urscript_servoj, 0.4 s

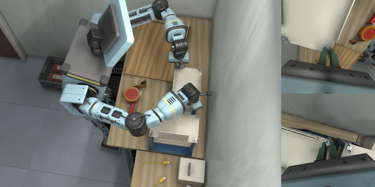R joints 119 21 -94 69 -83 78 16, 622 -96 274, 26 17 -95, 54 -84 -1, 12. L joints 120 31 -90 96 -77 95 -16, 477 130 271, 1 0 -100, -99 -14 -1, 12. Torso joints 485. Base. Camera 507 -849 1778, -12 45 -89, 98 22 -2
servoj([2.0705, 0.3584, -1.6434, 1.2069, -1.4528, 1.3547, 0.2878]) # right
rq_move(227) # right
servoj([2.0896, 0.5389, -1.5772, 1.6732, -1.3501, 1.6639, -0.2815]) # left
rq_move(227) # left
set_torso([0.485])
set_base([0.000, 0.000, 0.0000])

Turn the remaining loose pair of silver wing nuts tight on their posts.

servoj([2.1131, 0.2729, -1.7158, 1.1686, -1.5085, 1.4270, 0.8831]) # right
rq_move(255) # right
servoj([2.0515, 0.5413, -1.5265, 1.6708, -1.3742, 1.6960, -0.8438]) # left
rq_move(254) # left
set_base([0.000, 0.000, 0.0003])
